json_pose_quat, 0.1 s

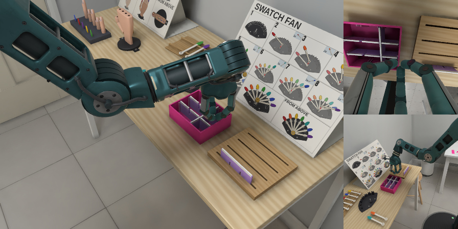R 503 -194 878, 2 2 -100, -65 -76 -3, 5, tips 0 -16 152, 8 4 153, -7 4 152. Base. Camera -47 -508 1474, 55 47 -69, 62 -78 -4
{"arm": {"position": [0.503, -0.194, 0.878], "rotation": [0.013, -0.938, 0.347, -0.006], "gripper": 0.005, "thumb": [0.000, -0.016, 0.152], "index": [0.008, 0.004, 0.153], "middle": [-0.007, 0.004, 0.152]}, "base": [0.000, 0.000, 0.000]}

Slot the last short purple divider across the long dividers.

{"arm": {"position": [0.492, -0.210, 0.880], "rotation": [0.009, -0.906, 0.424, -0.003], "gripper": 0.004, "index": [0.007, 0.004, 0.152], "middle": [-0.007, 0.003, 0.152]}}
